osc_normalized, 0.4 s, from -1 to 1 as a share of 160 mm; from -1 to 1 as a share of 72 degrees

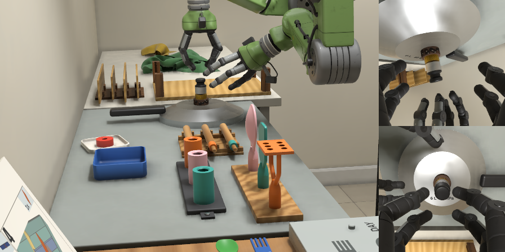R 416 -32 952, 0 0 -100, 93 37 0, 30, tips 18 -24 146, 18 22 146, -18 22 146, -18 -22 146. L 354 -5 915, 82 -6 -56, 24 94 24, 98, tips 18 57 147, 18 -57 147, -18 -57 147, -18 57 147. Base. Camera -9 1637 1236, 26 -93 -26, -97 -26 -4

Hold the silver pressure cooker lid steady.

[0.002, 0.001, -0.002, 0.000, 0.000, 0.000, 0.49, 0.000, 0.000, 0.000, 0.000, 0.000, 0.000, 0.000, 0.000, 0.000, 0.000, 0.000, 0.000, -0.009, -0.119, -0.041, -0.168, -0.013, 0.109, -0.56, 0.000, 0.000, 0.000, 0.000, 0.000, 0.000, 0.000, 0.000, 0.000, 0.000, 0.000, 0.000, 0.000, 0.000, 0.000]
